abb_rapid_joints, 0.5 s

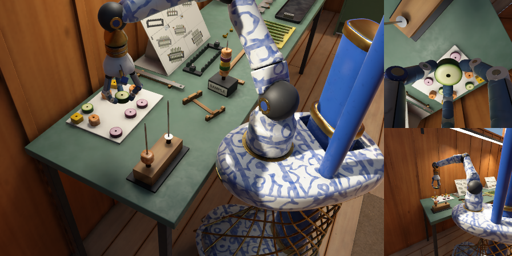R joints -105 -41 -105 96 -42 76 34, 476 -195 1025, 0 -1 -100, 90 -45 1, 38, tips 0 -27 146, 24 14 146, -23 13 146. Torso joints 520. Base. Camera 518 673 1676, -22 -70 -68, -96 27 3
MoveAbsJ [-105.4,-41.0,-105.0,95.7,-41.6,75.7,34.3], vmax, fine, tool0;
g_MoveTo 38.1;
Set_thumb [0.0,-27.1,146.0];
Set_index [24.2,13.8,146.1];
Set_middle [-22.6,13.0,145.9];
Set_torso [520.1];
Set_base [0.0,0.0,0.0];

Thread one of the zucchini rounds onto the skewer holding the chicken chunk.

MoveAbsJ [-100.6,-31.3,-90.9,103.0,-32.4,78.7,34.0], vmax, fine, tool0;
g_MoveTo 23.5;
Set_thumb [0.0,-18.4,142.8];
Set_index [12.2,6.6,140.7];
Set_middle [-10.7,6.5,140.6];
Set_base [0.0,-0.1,0.0];
